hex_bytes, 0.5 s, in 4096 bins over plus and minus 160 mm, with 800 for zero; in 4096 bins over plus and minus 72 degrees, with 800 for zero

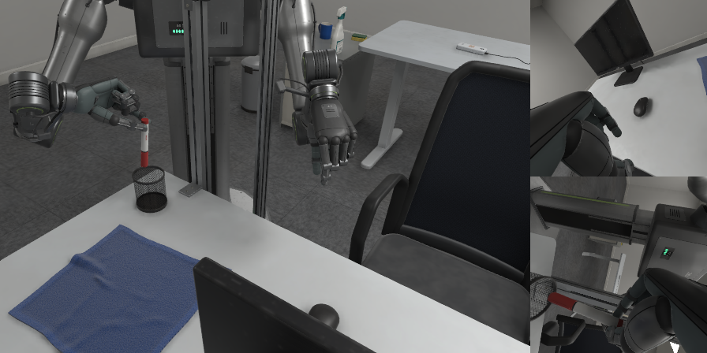R -268 497 933, 90 44 -6, 9 -3 100, 4, tips 19 41 148, 19 70 149, 8 54 75, -12 51 67, -26 50 60. L 152 543 812, 3 98 -17, -18 17 97, 24, tips 18 -27 148, 18 -84 149, 7 -52 88, -12 -48 79, -25 -46 71. Camera 1482, 3 56 82, 100 -5 0

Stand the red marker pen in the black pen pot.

B2E7E19AD800800800FFB8008008008008008008008008008008008008008008007FA800802800800800CB7800800800800800800800800800800800800800800800
